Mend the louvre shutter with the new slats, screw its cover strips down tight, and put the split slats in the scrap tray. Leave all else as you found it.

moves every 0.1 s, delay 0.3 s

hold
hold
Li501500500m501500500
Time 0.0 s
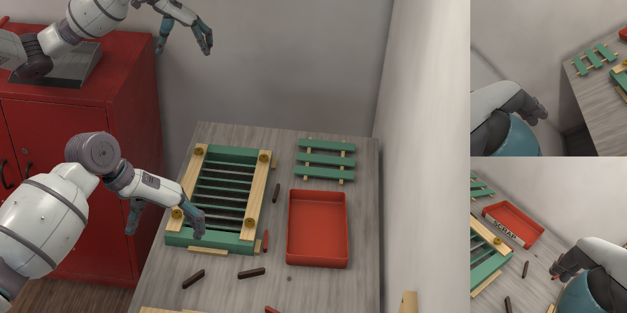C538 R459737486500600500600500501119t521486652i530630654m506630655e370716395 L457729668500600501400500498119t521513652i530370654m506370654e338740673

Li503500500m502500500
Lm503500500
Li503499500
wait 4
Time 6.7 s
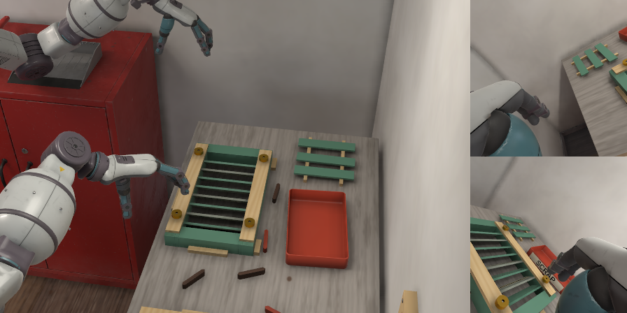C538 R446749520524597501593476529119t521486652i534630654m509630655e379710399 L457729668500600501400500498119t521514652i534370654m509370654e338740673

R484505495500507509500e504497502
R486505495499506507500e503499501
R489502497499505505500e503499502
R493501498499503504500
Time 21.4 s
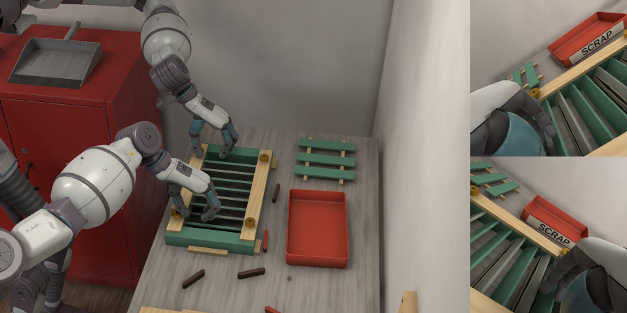C538 R469772538500600499599500484026t515542649i534589655m509589654e384717442 L480772601500600499401500515039t543470653i534411655m509411654e428707719

R481501496t504475506 L485500503t475508500
R475500502t499469506 L479499508t474512500
R476499505t495465508 L482498510t472514500
R482498505500499501500t493459509 Lt473508498
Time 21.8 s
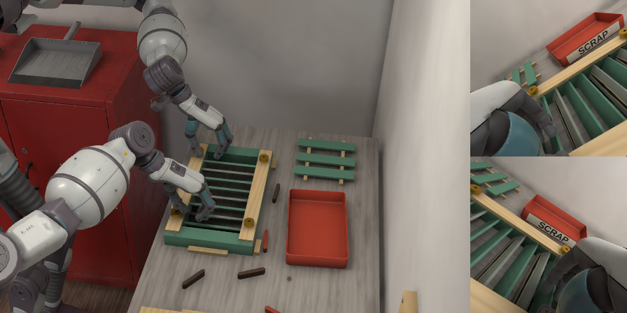C538 R466772536501600499599499483018t530551648i534589655m509589654e381716440 L476772599501600499401501515028t534459651i534411655m509411654e429708718

Rt490452510 Lt495504500
Rt489453504 Lt511501502
Rt492491500 Lt516500503
Rt496510499 Lt513499502
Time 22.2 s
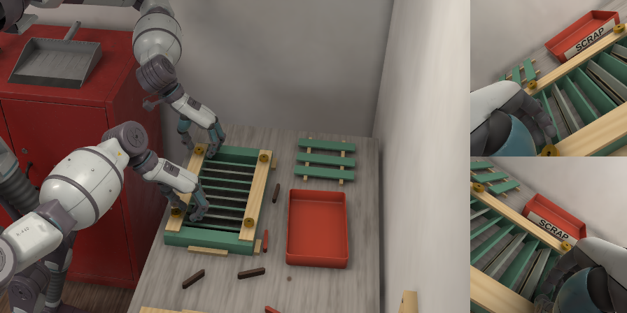C538 R461772538500600499599500484036t531533653i534589655m509589654e379717439 L471772603501600500401501515042t504473651i534411655m509411654e426707721

Rt497519499
R501501501 L501501501
R501501500 L501501500
hold
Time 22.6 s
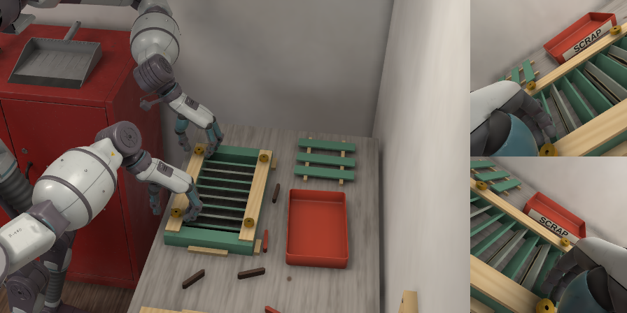C538 R460772536500600499599500484052t521517654i534589655m509589654e378717439 L471772601501600500401501516042t520474653i534411655m509411654e427707720

R501501500
hold
hold
R503499491e497493494 L504500491
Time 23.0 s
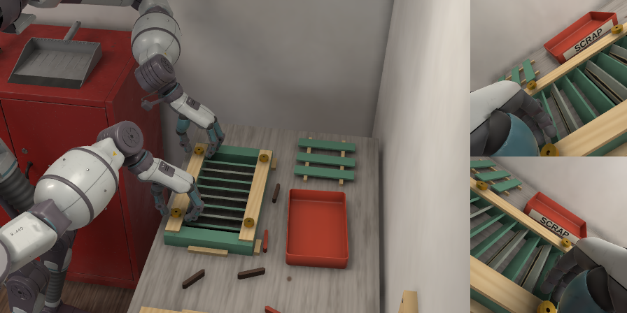C538 R460772536500600499599500484043t521526653i534589655m509589654e378717439 L471772602501600500401501516042t521473653i534411655m509411654e427707720

R507499483500501500500e494490491 L509500482500501499500
R516500484t500501500e500492495 L515500479
R523502493 L520500485
R523502501 L522501499
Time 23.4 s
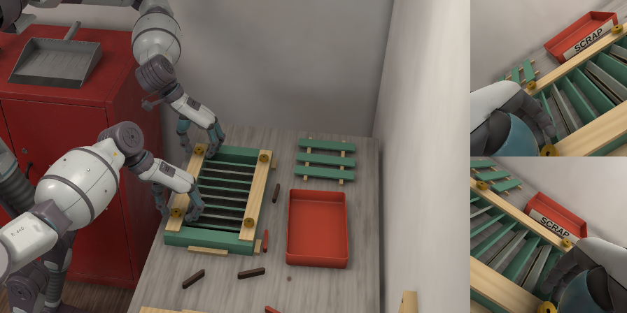C538 R461772535500600499599500484043t521526653i534589655m509589654e377715437 L472772600501600500401501516042t521473653i534411655m509411654e429709717

R518500505t503505500 L520501511e499491506
R513500509t506507500 L515502517e495489511
R509500512t509508500 L510501516e494490511
R504501516t511505500 L504502516t493501500
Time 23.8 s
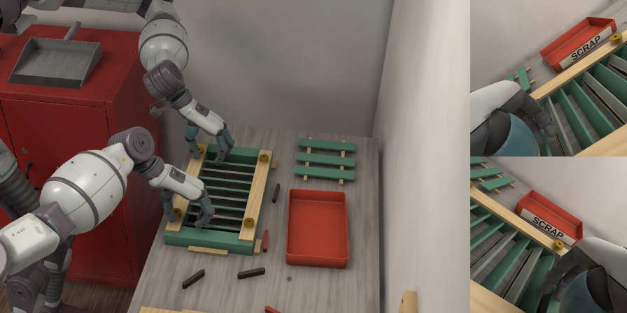C538 R468773531499600499599501483048t515521653i534589655m509589654e381714439 L480772595501600500401501517042t523474654i534411655m509411654e432709714

R499501517t511501501 L499502517t492503500
R492501515t508497501 L492502515t492505500
R488500511t505494501 L487502511t494508500
R485500505t501493501 L484501504t496509500
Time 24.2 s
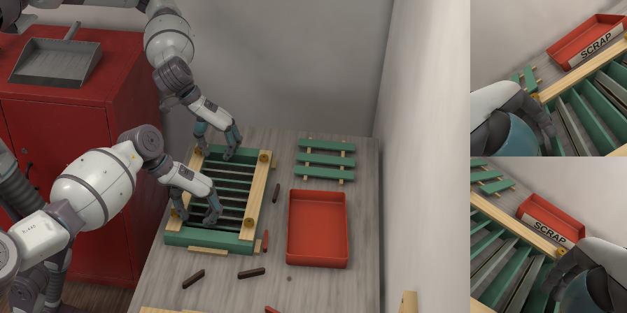C538 R472773535500600500599500483035t521533652i534589655m509589654e385716442 L484772601501600500401501516037t525468653i534411655m509411654e430706718

R485500499t499493501 L483501498t499509501
R488500493t497494501 L486501493t502508501
R491501489t495494501 L490501489t505506501
R496501486t494495500e491492490 L494501486t507505501
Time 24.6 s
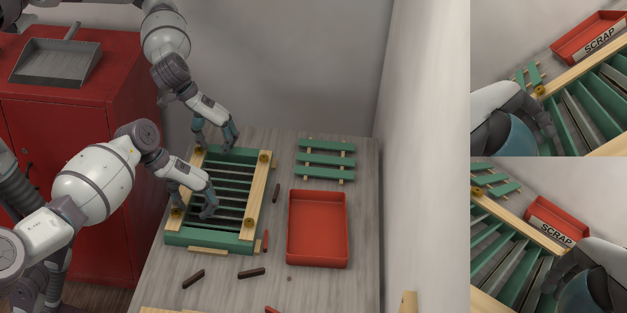C538 R468773539500600499599500483039t528530653i534589655m509589654e384718442 L480772604501600500401501517040t516472652i534411655m509411654e427705721

R501501485t492497500 L499501485t509502501
R507501485t491500499 L505501485t512497501
R512501486t490505499 L511500487t514492501
R515501492t490510499 L514500492t513486500e508499493
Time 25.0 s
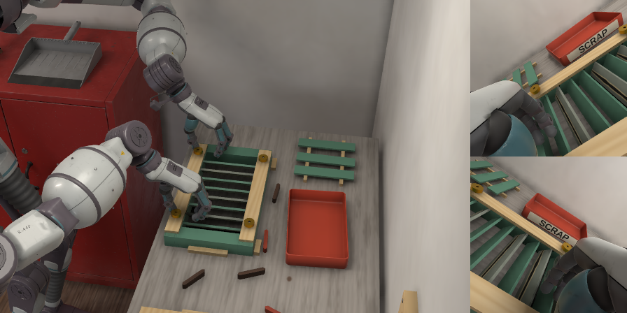C538 R464772536500600500598500483048t530521654i534589655m509589654e380716439 L476772601501600500401501517051t512482653i534411655m509411654e428708718

R517501498t492516499 L517500500t508481499
R516500506t498519499 L516501508t502481498
R512500511t504519499 L511501513t499486498
R506500515t507516499 L505501515t497492499
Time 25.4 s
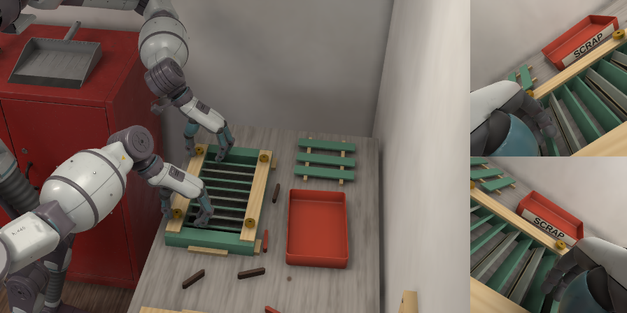C538 R468773532500600499598500483054t515514653i534589655m509589654e380715439 L480772597501600500401501517052t529483654i534411655m509411654e432708715

R500500515t507509499 L498501514t495497500
R493500513t507502500 L492501511t494501501
R489500509t507496501e502502503 L488501509t492505501
R486501505t507492502e498500499 L486501504t493508501
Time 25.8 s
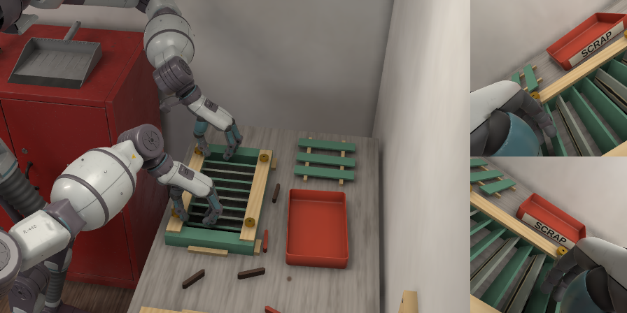C538 R472773536500600499599500483033t514536652i534589655m509589654e385717442 L484772601501600500401501517033t530465652i534411655m509411654e429706719

R485501500t505488502 L484501500t494512502
R485502495t502485502 L485502494t497515502
R486501490t498482503 L487501489t500517503
R486499492t495486502 L492500484t503516502
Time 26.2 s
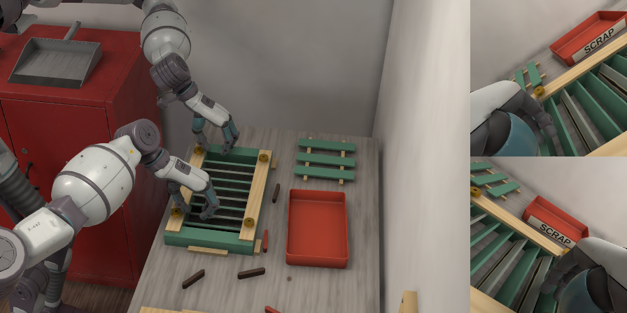C538 R468772539500600499599500483028t525541651i534589655m509589654e384717442 L480772604502600500401502516029t520460651i534411655m509411654e427705721

R484499496t493492501 L497501483t506513502
R487499500t494498500 L504501483t510507501
R492497501500501500500t497503500 L510500488t513498501
R497497500500509500500t499505500 L514499493t515490501e508499492
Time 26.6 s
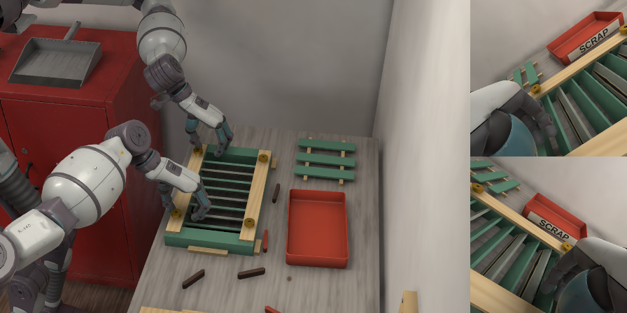C538 R462772537500600499598500483046t525522654i534589655m509589654e380717439 L477772601501600500401501517048t509479653i534411655m509411654e428708719

R499500500500518501500t500505500 L516500499t513483501
R501501501500529501500e519520524 L516500506t508478500
R501501502500536500500 L513501511t502476499
R501500502499534500500 L508501515t498479498
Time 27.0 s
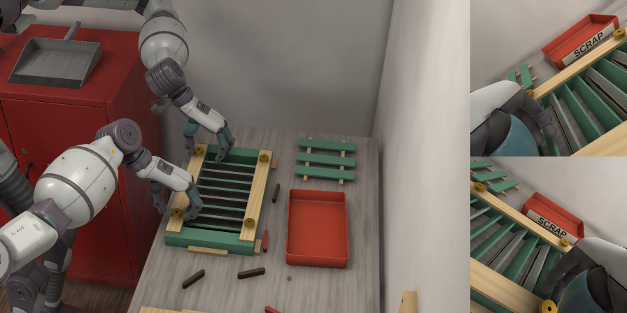C538 R459771537500600500597499475044t521524654i534589655m509589654e380719441 L479772597501600500401501517062t525493654i534411655m509411654e431708715

R500501502499526500500e518520527 L500502516t496486498
R500500501498515500500 L493501513t494494499
L488501509t492501500
L486501503t490507501
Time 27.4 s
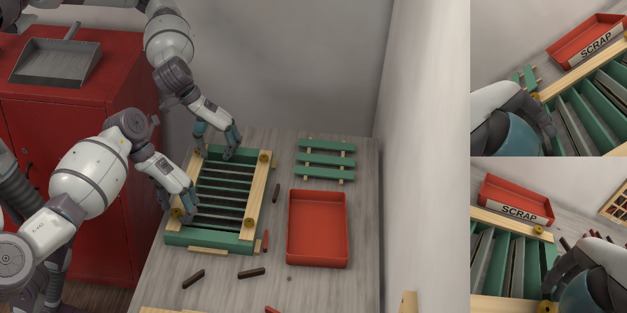C538 R459771537500600501577500436043t521526654i534589655m509589654e388729452 L484772601501600500401501516035t532466653i534411655m509411654e429706718

L484502499t489511501
L485502494t492516502
L485502491t495521503
L482501492t499524504
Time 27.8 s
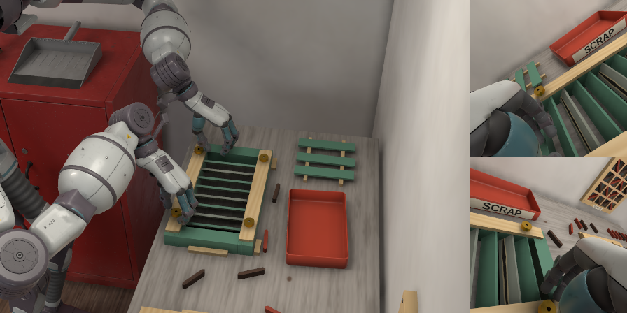C538 R459771537500600499571499429043t521526654i534589655m509589654e389730454 L480772604502600500401502516025t523456650i534411655m509411654e427706721

L479500496t501524504e499500500
L482498498t506517503
L490496500500501500500t507503501
L496498501500509501500t507494500
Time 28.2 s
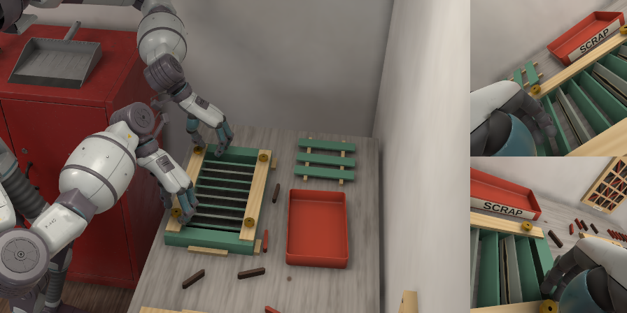C538 R459772537500600499571499430043t521526654i534589655m509589654e389730454 L475772602501600500401501517042t512473652i534411655m509411654e427707721

L500499501500520500500t505491500
L501500501500533500500t502493500
L500500501500542500500
L500499501500542500500e493470517
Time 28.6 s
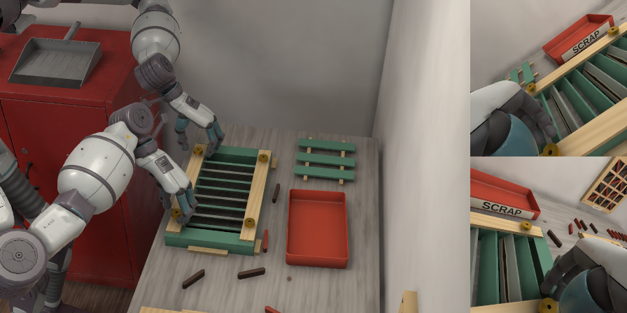C538 R459771537500600499571499430043t521526654i534589655m509589654e389729454 L471771602501600500403501525047t520478653i534411655m509411654e425704723

L501499500499539500500
L502499500499536501500
L502499500499534501500
L501499500499533501500e510483497
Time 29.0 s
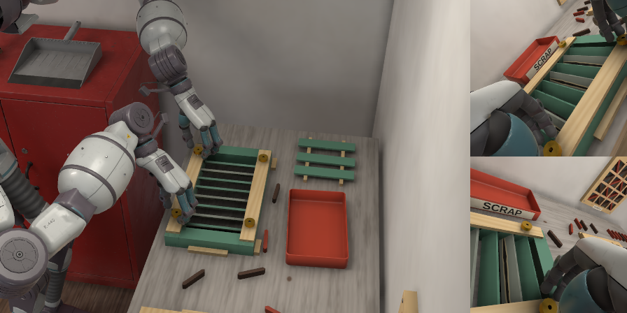C538 R459771537500600499571499430043t521526654i534589655m509589654e389729454 L471771602502600502430500571042t521473653i534411655m509411654e422693730

L501500500499532501500
L502499500500532500500
L501500500500533500500e516496488
L501499499500533501500
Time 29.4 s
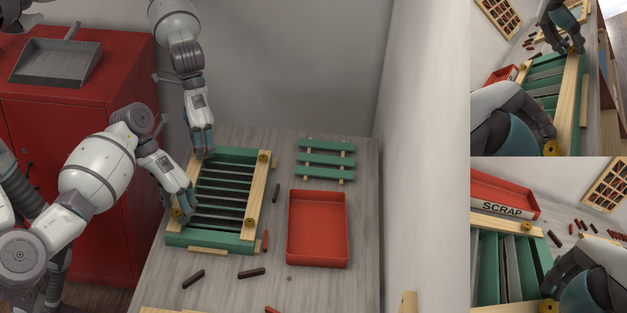C538 R459771537500600499571499430043t521526654i534589655m509589654e389729454 L471771602501600501471500596042t521473653i534411655m509411654e426687729

L501499499500530501500
L500499499500525501500
L500499500500516501500
L500499499
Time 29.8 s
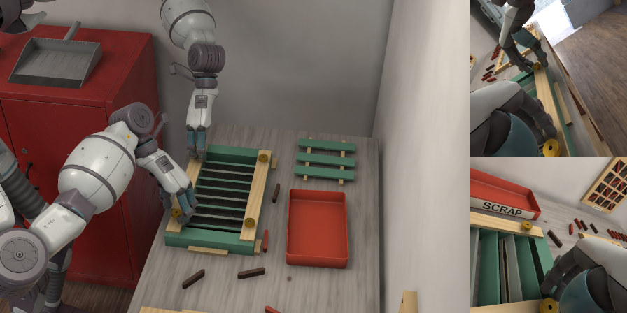C538 R459771537500600499571499430043t521526654i534589655m509589654e389729454 L471771602502600500516499599042t521473653i534411655m509411654e432687724

hold
hold
hold
hold
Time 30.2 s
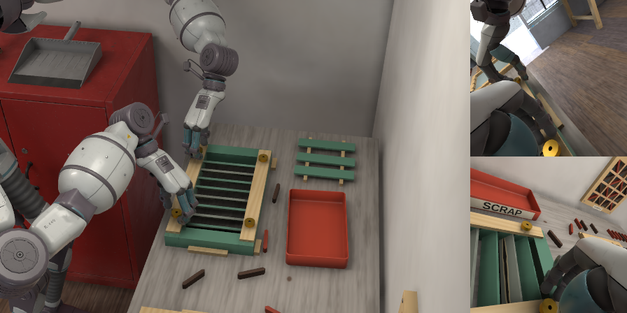C538 R459771537500600499571499430043t521526654i534589655m509589654e389729454 L471771602501600500534500594042t521473653i534411655m509411654e434688721

hold
R498499500 L499500500
R497499499 L498499501
L498499501
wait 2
R502501499501500501500t500502500i500498500m500499500 L500502497t500499500i500502500m500501500
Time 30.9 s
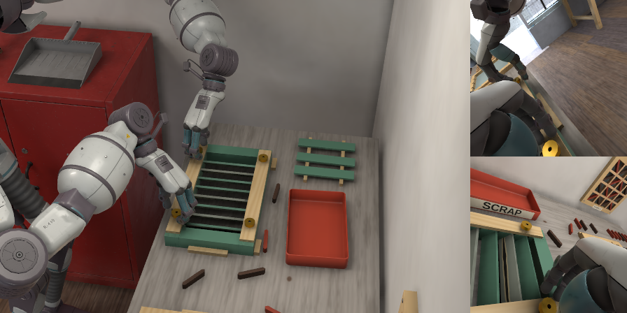C538 R459771537500600499571499430043t521526654i534589655m509589654e389729454 L470771602501600500534500594042t521473653i534411655m509411654e434688722

R504502498t500506500i500494500m500496500 L499503495t500495500i500505500m500504500
Rt500507500m500495500 Li500506500m500505500
R501500499500499500500t500506500i500494500m500495500 L499501498500499500500t500495500i500506500m500505500
R500500500500491500500t500506500i500494500m500495500 L500500500500492500500t500495500i500506500m500505500
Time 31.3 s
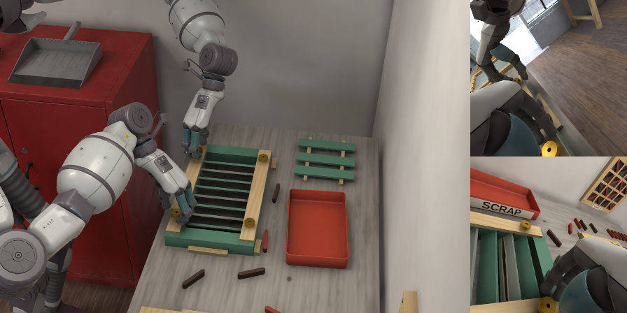C538 R459771537499600500571500430041t521527654i534588655m509589654e389729454 L470771602501600500534500594041t521473653i534412655m509412654e434689721

R500500501500481500500t500505500i500494500m500495500 L500500501500483500500t500495500i500506500m500505500
R500500501501468500500t500506500i500494500m500495500e483475470 L500499501500475500500t500495500i500506500m500505500e488491514
R499499502501458500500t500506500i500494500m500495500 L499499501500470500500t500495500i500506500m500505500
R499499500501453500500t500503500i500494500m500495500 L500499500500469499500t500500499i500506500m500505500
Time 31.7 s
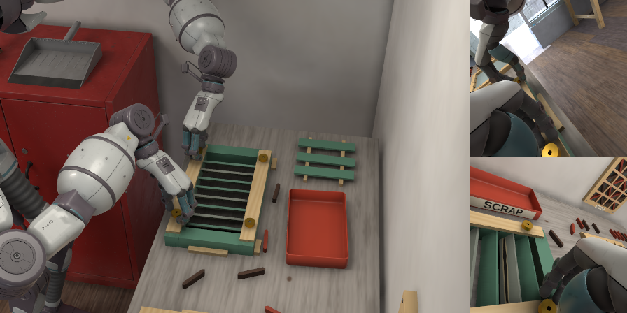C538 R460772536499600500576501435026t522535654i534580655m509582655e387727451 L470772601501600500527499596028t521467654i534420655m509418654e433688722

R499500500502451500500t500501499i500494500m501500500e471463464 L500500500499470499500i500501499m500505500
R500500500502452500500t500504499i500498499m500498499 L500500500499472499500m500505500
R500500500502454500500t500510497i499497498m500496498 L500500501499472500500t501499500m500505500
R499500500502457500500t501516496i499496498m500494498e489467481 L500501501500472500500t501497500i499503500m500501500
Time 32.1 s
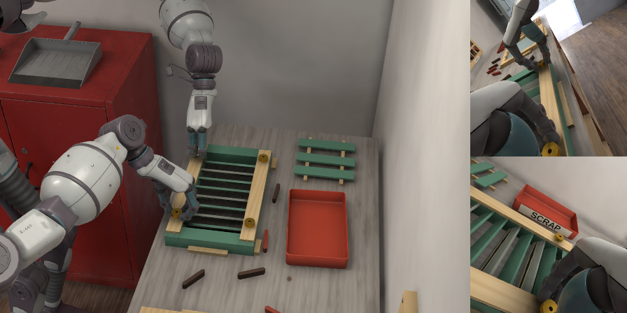C538 R459772537498600499599501487018t522538654i534574655m509579655e378714437 L470772601501600501486499599021t521465653i534425656m509424655e428686727

R500499499503461500500t502519495i499494498m500492497 L500500501500470500500t501492498i499506499m500502498
R501499500503465500500 L500500501500468499500t501487497i499508498m500504497
R502500500502468500500 L500501501500464499500t501485497m500506497
R502499501502475500500 L500501501500460499500t501486497i499508498e505523488
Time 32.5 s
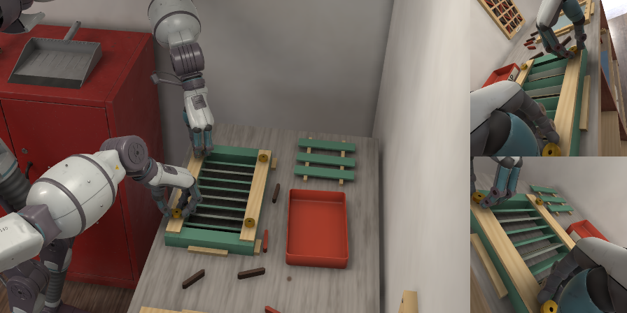C538 R459772537499600498588502548016t521538654i534572654m509578655e374701429 L471772601500600501449500586020t521466653i534425655m509427655e424689729

R502499501501482500500i499496499 L501501500500457500500
R502496501501490501500 L501500500501462499500
R502494501 L501500500501471499500
L500498500501484499500
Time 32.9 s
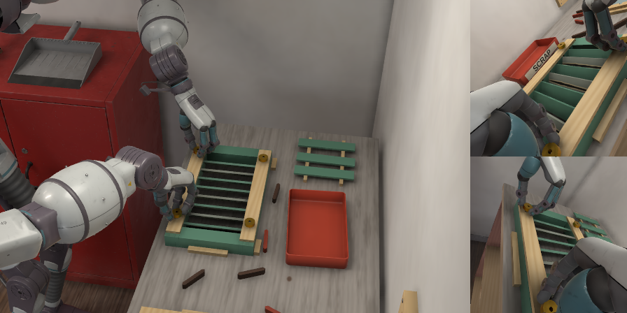C538 R459772537500600500562500578016t522538654i534571654m509578654e376695428 L471771602500600500413501550017t520463653i534426655m509427654e425698726

L500495500501494500500
hold
L500498500501500500500
hold
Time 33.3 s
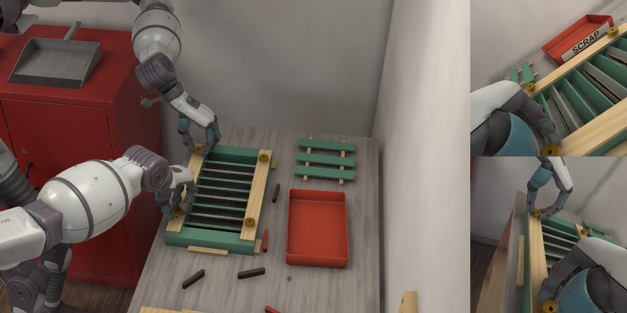C538 R459771537499600500557501582016t522539654i534571655m509578655e377694428 L471771602501600499401501517017t520464653i534426655m509427654e428704721

hold
R501497501 L500499500t503487497i498508497
R501494500 L500497501
R501491497500504499500 L502494503
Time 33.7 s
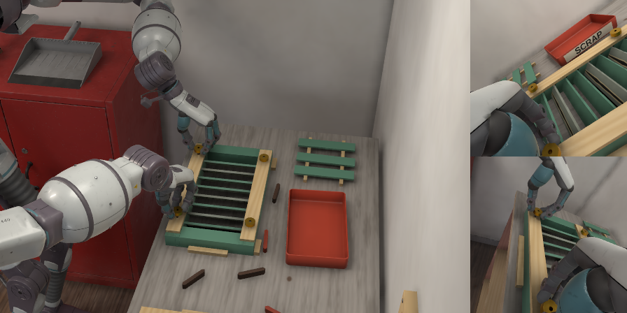C538 R459770537499600500557501582015t522539654i534572655m509578655e377694428 L471770602501600500401501517017t520464653i534426655m509427654e428704721

R500491493500509500500t500512497i499497499m499493498e493494495 L504493508
R500494486500517500500 L507494514e494486511
R502497479499525500500t500513496i499496498 L511495520
R502500472499534500500 L516497527
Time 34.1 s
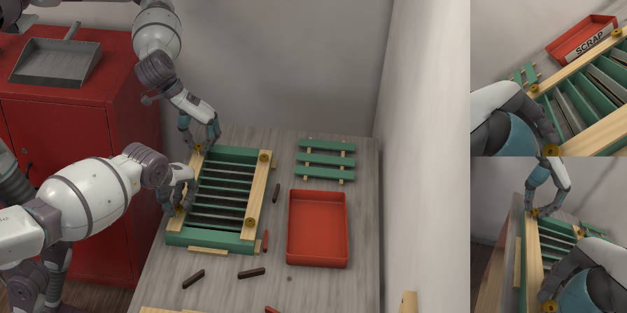C538 R460768536499600500562500579015t522540654i534572655m509579655e375692427 L472768603501600500401501517017t521464653i534426655m509428654e428702722

R503501467499540500500t501514496i499495498m500492496 L518499532
R503501464499543499500t501515496i499494498m500491496 L520500537
R503500465499543499500e486511499 L521502537
R503502469499538499500e493510501 L517509531
